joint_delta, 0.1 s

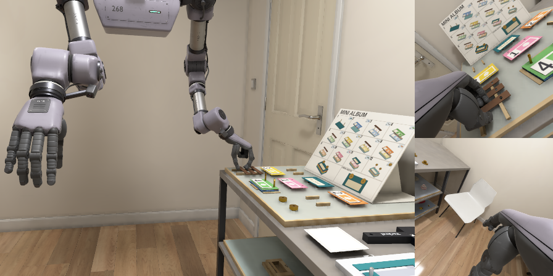R joints 21 -12 73 -14 -58 4, 607 -172 991, 0 0 -100, 100 0 0, 96, tips 15 -12 123, 26 105 124, 5 106 125, -16 106 122, -40 102 103. L joints -50 6 94 -45 -56 123, 41 410 846, 0 5 -100, -1 -100 -5, 20, tips 15 -29 124, 22 -64 125, 5 -64 125, -11 -40 66, -27 -37 60. Torso joints 749. Base. Camera 1258 -31 1154, -96 23 -15, 23 97 3

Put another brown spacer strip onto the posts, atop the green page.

R500500500500500500500 L506492488490505504501t500500500i500500500m500500500r500499500l500500499 B500500500
